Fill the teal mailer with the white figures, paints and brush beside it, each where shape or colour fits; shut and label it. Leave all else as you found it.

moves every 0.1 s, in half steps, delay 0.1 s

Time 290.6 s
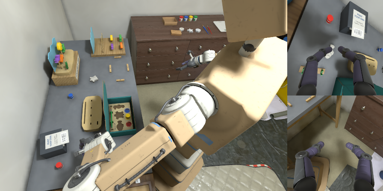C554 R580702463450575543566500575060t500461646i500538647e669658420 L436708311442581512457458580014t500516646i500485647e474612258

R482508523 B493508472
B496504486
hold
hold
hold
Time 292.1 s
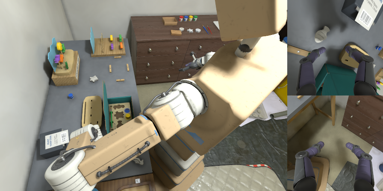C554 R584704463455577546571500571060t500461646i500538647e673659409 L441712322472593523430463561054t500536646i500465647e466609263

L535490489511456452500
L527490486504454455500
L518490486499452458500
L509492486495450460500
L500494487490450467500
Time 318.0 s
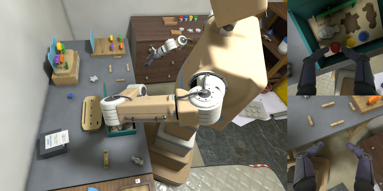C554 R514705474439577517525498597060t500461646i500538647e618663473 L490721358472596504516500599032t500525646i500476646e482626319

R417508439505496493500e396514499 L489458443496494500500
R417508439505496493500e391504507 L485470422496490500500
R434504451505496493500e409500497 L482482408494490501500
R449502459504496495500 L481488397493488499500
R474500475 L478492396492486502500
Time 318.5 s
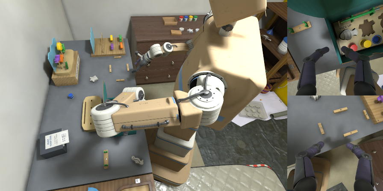C554 R493708460444581520522491597060t500461646i500538647e592666472 L486712339472596499510504599032t500525646i500476646e479618306

L476496397493484504500
L473494399492482506500
L468494404490480507500
L458492405489478510500e521478440
L450490411490478512500
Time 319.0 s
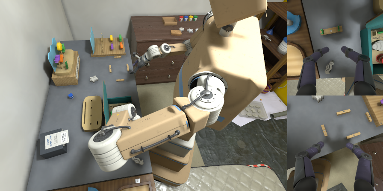C554 R491708458444581520521491597060t500461646i500538647e587666471 L478711311469594487493511599032t500525646i500476646e484614282

L446492417490482512500
L446494422491484509500
L455494438495488507500
R503498501 L465494453496492506500
L480494474
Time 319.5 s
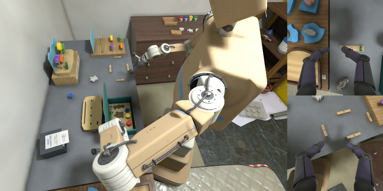C554 R491708458444581520521491597060t500461646i500538647e587666471 L464710291465590476477517596032t500525646i500476646e490609268

hold
hold
L504498503500500500500
hold
hold
B502495504
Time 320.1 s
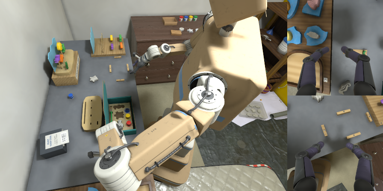C554 R491708458444581520521491597060t500461646i500538647e587666471 L462710289464590475476517596032t500525646i500476646e492609266

B506486512
L503494505 B510476521
B514468529
B518460536
B520453542
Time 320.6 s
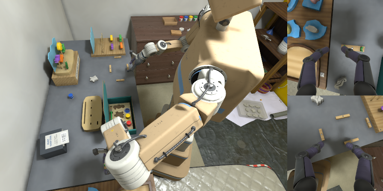C554 R484708464443581516514491599060t500461646i500538647e581666481 L467710293466590473469517594032t500525646i500476646e497609272

B523447547
B526442552
B528438555
B528438555
B529438556
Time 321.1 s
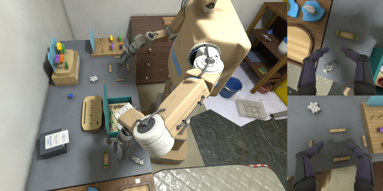C554 R465708478441581505495491599060t500461646i500538647e558666511 L480710307472590467452517586032t500525646i500476646e513609290

B527441553
B525443550
B523448546
B521455541
B517462535
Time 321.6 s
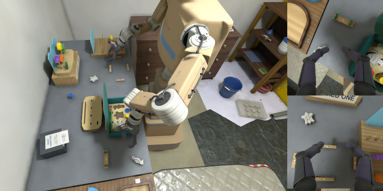C554 R444708488441581493477491597060t500461646i500538647e528666539 L491710323479590462437517576032t500525646i500476646e527609313

B513470527
B509479518
B505488510
hold
hold
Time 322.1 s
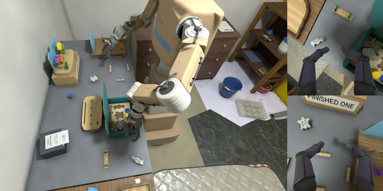C554 R434708491442581489469491595060t500461646i500538647e511666550 L494710330482590460431517571032t500525646i500476646e531609324

hold
hold
hold
hold
hold
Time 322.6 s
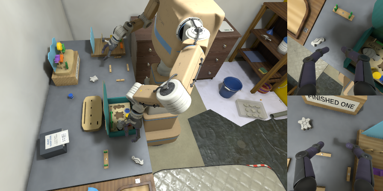C554 R434708490442581489470491595060t500461646i500538647e512666549 L494710329482590460431517571032t500525646i500476646e531609324

hold
R501482502 L502500495501488502500t500508500i500492500
R502464504 L502502486500476504500
R501450502 L502504477499464507500
R503442501 L503506471500456509500
R502446504 L505508470500450509500
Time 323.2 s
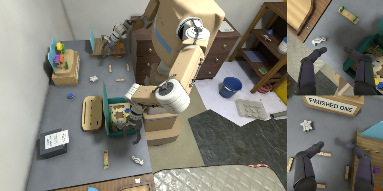C554 R435702490442581489469491595060t500461646i500538647e513667547 L494711326485590458421515559046t500532646i500469646e530610325

R502458504 L506508472498450510500
R502476504 L507508474497448511500
L508506476497448511500
L511504478497450511500
L514504479496450513500
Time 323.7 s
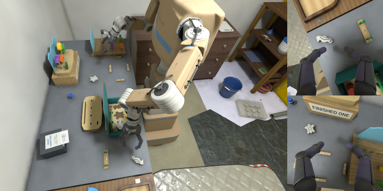C554 R435693490442581489469491595060t500461646i500538647e515669541 L496714318498588453401506515048t500533646i500468646e527613327

L517506480495448512500
L516506483495448512500
L518504486494452510500
L517502489494456510500
L514502493495462507500
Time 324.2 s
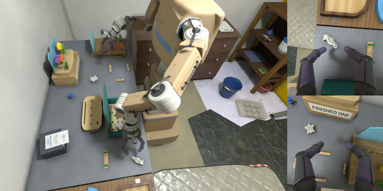C554 R435693490442581489470491595060t500461646i500538647e515669541 L500716312512587452405495468048t500533646i500468646e525617329

L511500495496472506500
L508498498497484504500
hold
hold
hold
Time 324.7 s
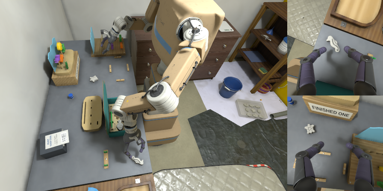C554 R435693490442581489470491595060t500461646i500538647e515669541 L502717310518586453415490449048t500533646i500468646e524618330

hold
hold
L500496504498500501500
hold
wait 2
L505510497
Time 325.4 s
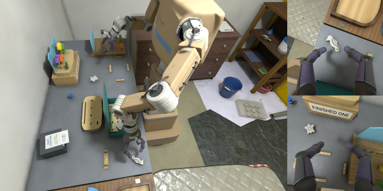C554 R435693490442581489470491595060t500461646i500538647e515669541 L502717311518586452415489449048t500533646i500468646e523619330

L511524490
L511532486500502500500
L511534486e494518510
L510534488e492516511
L507528492
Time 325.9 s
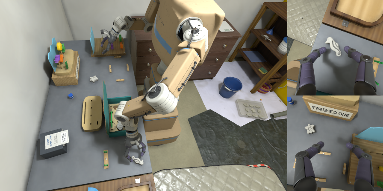C554 R435693490442581489470491595060t500461646i500538647e515669541 L504725307518586452414490449048t500533646i500468646e523622331

L504522495
L504516495
L504508498
hold
hold
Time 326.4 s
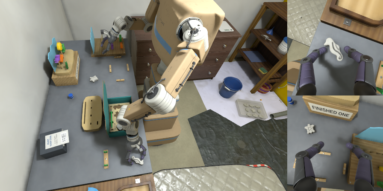C554 R435693490442581489470491595060t500461646i500538647e515669541 L505731305518586452414489449048t500533646i500468646e523626333

Lt500495500i500505500
hold
hold
Lt500495500i500505500
Lt500495500i500505500
hold
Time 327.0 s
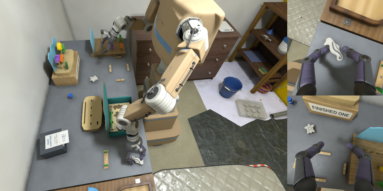C554 R435693490442581489470491595060t500461646i500538647e515669541 L505730306518586452414489450038t500527646i500473646e523625333

Lt500495500i500505500
Lt500495500i500505500
hold
Lt500499500i500501500
Lt500496499i500506498
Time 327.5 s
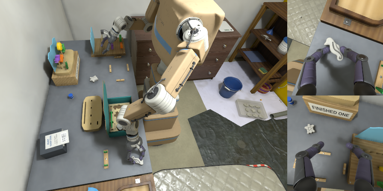C554 R435693490442581489470491595060t500461646i500538647e515669541 L505730306518586452414489450025t500521646i500479647e523625333

Lt500492497i500513496
Lt500489496i500517494
hold
Lt500489496i500516494
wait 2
L501478502
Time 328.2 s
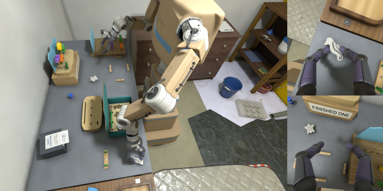C554 R435693490442581489470491595060t500461646i500538647e515669541 L505730306518586452414489450022t500519646i500480646e523625333

L502460504
L502446504500494504500
L500444504502488508500
L497452508501476515500
L496466513502466521500
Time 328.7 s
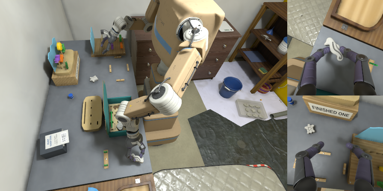C554 R435693490442581489470491595060t500461646i500538647e515669541 L504720306516587454418486444022t500519646i500480646e526619329

R501498502 L493478517503458528500
L494484519503452532500
L494488519505448531500
L494488519507446530500
L493488517507446530500
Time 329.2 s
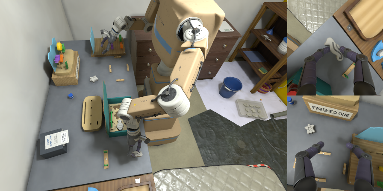C554 R435693490442581489470491595060t500461646i500538647e515669541 L502716310510592463455471416022t500519646i500480646e533616325

L492490520507446528500
L492488524509446527500
L490484528509448527500
L484482535512446528500
L482480543514444527500
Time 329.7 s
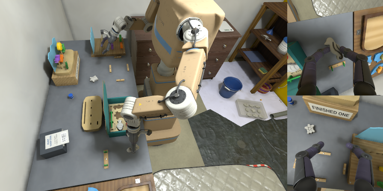C554 R435693490442581489470491595060t500461646i500538647e515669541 L499713317502596473509473404022t500519646i500480646e538614323

L478478549515444524500
L477476552516444523500
L477476552518446522500e499488498
L478478554519444519500e499492498
L476482558520444517500
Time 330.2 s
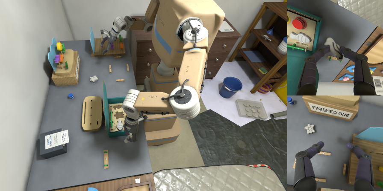C554 R435693490442581489470491595060t500461646i500538647e515669541 L492708330491599486560494420022t500519646i500480646e541613321

L477488561522446516500
L478490567523444513500
L479494569523444510500
L478498570522444509500
L477498573524444508500
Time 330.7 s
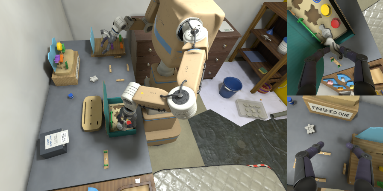C554 R435693490442581489470491595060t500461646i500538647e515669541 L485706347483599499591515461022t500519646i500480646e539614322

L477498573526444507500
L481500568527446504500
L483502563527444504500
L485506559527444504500
L486508552526444502500e493516508
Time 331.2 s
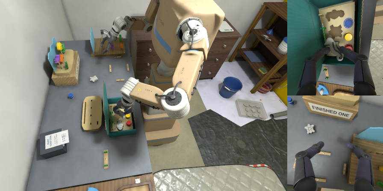C554 R435693490442581489470491595060t500461646i500538647e515669541 L479707365476596511596522516022t500519646i500480646e535619325

L489512548526444502500
L490512546526446502500
L490512546526446502500
L491512548528446501500
L492510545530448501500
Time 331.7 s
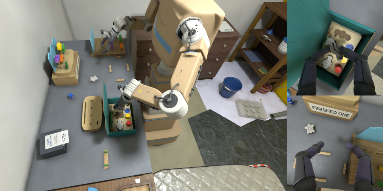C554 R435693490442581489470491595060t500461646i500538647e515669541 L476711378467592520574513566022t500519646i500480646e535625327

L493508539527456500500
L493508535524462499500
L494506528520470499500
L496504522516476501500e514530511
L498502517512482501500e523538513
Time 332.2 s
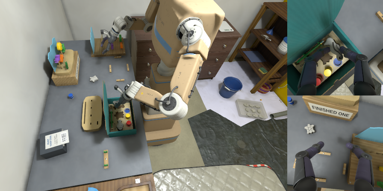C554 R435693490442581489470491595060t500461646i500538647e515669541 L473714387459588526545495589022t500519646i500480646e536632330

L500502513509488500500e521534514
L501500506504492500500e514522511
L500498504503496501500
L500496504501498502500
hold
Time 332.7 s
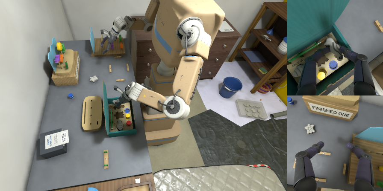C554 R435693490442581489470491595060t500461646i500538647e515669541 L472715390457586528537489592022t500519646i500480646e541639332

hold
L503498501500500500500
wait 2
L501514502
L503530501
L503538501
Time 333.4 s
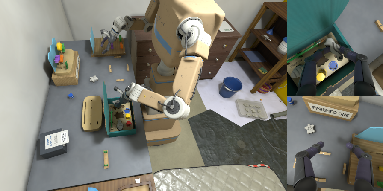C554 R435693490442581489470491595060t500461646i500538647e515669541 L472717390457586528537489592022t500519646i500480646e541640333

L504542503
L504532503498498501500
L503524501
L501516502500500500500
L501512502t500492498i500512496
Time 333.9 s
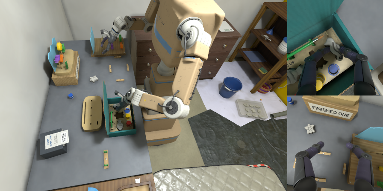C554 R435693490442581489470491595060t500461646i500538647e515669541 L473726390457586527536489593022t500519646i500480646e542644336

Lt500497499i500504499
Lt500501500i500499500
Lt500503499i500496500
hold
Lt500501500
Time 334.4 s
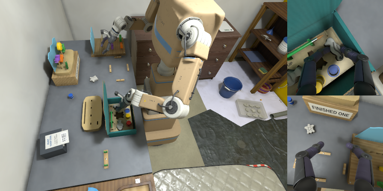C554 R435693490442581489470491595060t500461646i500538647e515669541 L472728390457586527537489592026t500522646i500480645e542645336

Li500496501
hold
Li500495502
hold
Li500494502
R504498500499500498500 L502496499
R523504497495504494500 L502478499i500494502
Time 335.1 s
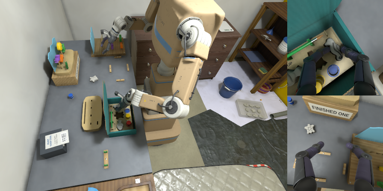C554 R435693490442581489470491595060t500461646i500538647e515669541 L473727390457586527537489592028t500523646i500478646e542645336

R546510492490506489500 L503456501i500494502
R556512491488508486500 L501438506502498508500t500501500i500499500
R554512492488508486500 L499432512506498520500i500502499
R535506498493506490500 L499438521509496531500t500502500i500503499
L497450529512494541500
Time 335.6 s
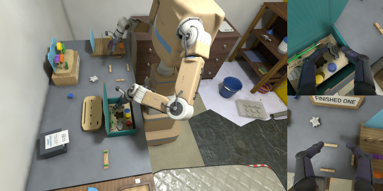C554 R446696488450585485475503597060t500461646i500538647e524672536 L472714391449581529536490593033t500524646i500474647e545641332

L494464528512492541500
L496476522511492535500
L498488514507496521500
hold
hold
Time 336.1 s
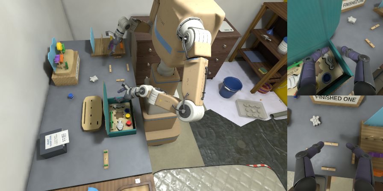C554 R447696488451586485475503597060t500461646i500538647e525672535 L471707396428562532534492594033t500525646i500475647e557645334

hold
hold
hold
B500502503
B499508513
B497517528
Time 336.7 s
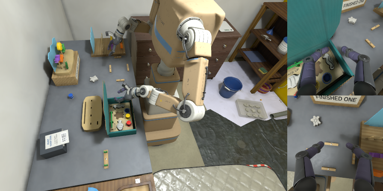C554 R446696487451586484474503597060t500461646i500538647e525672535 L471708396427561531533492594033t500525646i500475647e558645334

L504498495501500502500 B495526542
R505496493 B493534553
B492540563
B491544570
B490547573
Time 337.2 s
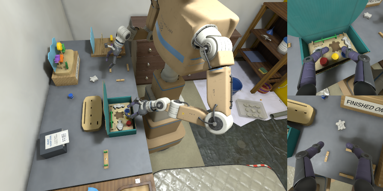C554 R450696451455586475457503590060t500461646i500538647e519672516 L492708365423561517515492598033t500525646i500475647e585645322

B490547574
B490545572
B491540565
B493535556
L496496506 B495529546
